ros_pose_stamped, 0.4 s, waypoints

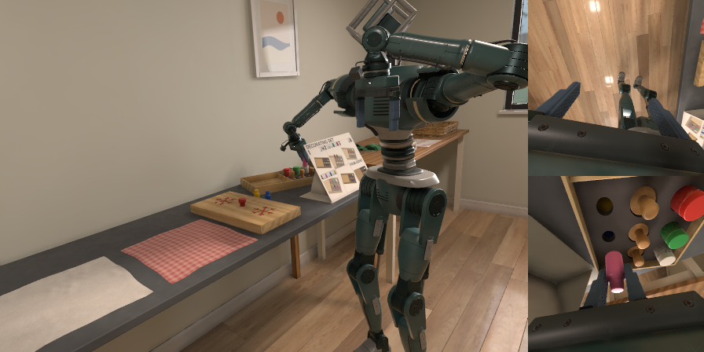R 39 -622 936, -45 -6 -89, 13 -99 0, 27. L 359 293 1222, 0 0 -100, 1 -100 0, 110. Base. Camera 996 1000 1336, -38 -89 -25, -91 41 -8
right_pose: {position: {x: 0.0386, y: -0.6225, z: 0.9358}, orientation: {x: 0.970, y: 0.063, z: -0.233, w: 0.017}}
right_gripper: {position: 0.0266}
left_pose: {position: {x: 0.3590, y: 0.2925, z: 1.2222}, orientation: {x: 1.000, y: 0.005, z: 0.000, w: 0.001}}
left_gripper: {position: 0.1100}
base: {forward: 0.0000, left: 0.0000, turn_left: 0.000}

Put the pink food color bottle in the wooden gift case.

right_pose: {position: {x: -0.0343, y: -0.6168, z: 0.9146}, orientation: {x: 0.972, y: 0.002, z: -0.237, w: -0.001}}
right_gripper: {position: 0.0227}
left_pose: {position: {x: 0.3589, y: 0.2926, z: 1.2220}, orientation: {x: 1.000, y: 0.005, z: 0.000, w: 0.001}}
